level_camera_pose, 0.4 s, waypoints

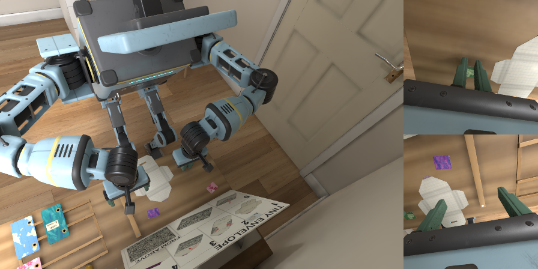R -99 753 252, 0 100 0, -87 0 -50, 98. L 81 810 389, -1 100 0, -88 -1 -47, 14. Base. Camera 839, 14 83 55, 99 -17 0
R475688313500600500413500450098 L520703347499600500412499453014 B500500500

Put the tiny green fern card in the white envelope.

L520707348499600500412499452014
